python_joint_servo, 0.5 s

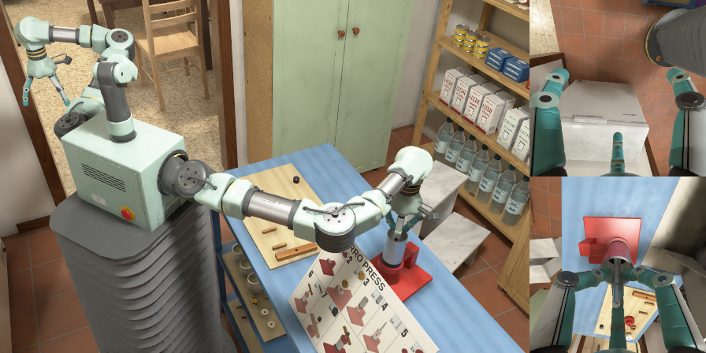R joints 127 90 -117 78 -135 123 -6, 335 -674 233, 1 -1 -100, -65 76 -1, 16, tips 0 -18 144, 13 8 143, -13 8 143. L joints 106 15 69 110 26 125 97, 223 561 349, 0 0 -100, 0 -100 0, 142, tips 0 82 147, 71 -41 147, -71 -41 147. Torso joints 446. Base. Camera -704 -867 1246, 66 40 -64, 51 -86 -1
right.servo_j([2.220, 1.577, -2.044, 1.358, -2.357, 2.143, -0.101])
right.gripper.move(0.016)
right.move_thumb(0.000, -0.018, 0.144)
right.move_index(0.013, 0.008, 0.143)
right.move_middle(-0.013, 0.008, 0.143)
left.servo_j([1.845, 0.254, 1.198, 1.926, 0.447, 2.180, 1.685])
left.gripper.move(0.142)
left.move_thumb(0.000, 0.082, 0.147)
left.move_index(0.071, -0.041, 0.147)
left.move_middle(-0.071, -0.041, 0.147)
torso.move(0.446)
base.move(0.000, 0.000, 0.000)

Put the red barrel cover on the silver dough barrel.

right.servo_j([2.317, 1.524, -1.950, 1.378, -2.587, 2.480, -0.300])
right.gripper.move(0.090)
right.move_thumb(0.000, -0.053, 0.146)
right.move_index(0.046, 0.026, 0.146)
right.move_middle(-0.046, 0.026, 0.146)
left.servo_j([1.836, 0.256, 1.203, 1.932, 0.457, 2.179, 1.683])
torso.move(0.450)
